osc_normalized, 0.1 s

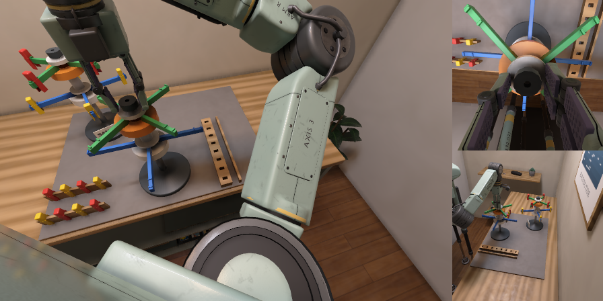R 441 302 307, 0 1 -100, 64 -77 -1, 43. Base. Camera 226 24 539, 56 19 -81, 33 -95 0

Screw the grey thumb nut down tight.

[0.000, 0.000, 0.000, 0.001, 0.000, 0.008, 0.28, 0.000, 0.000, 0.000]
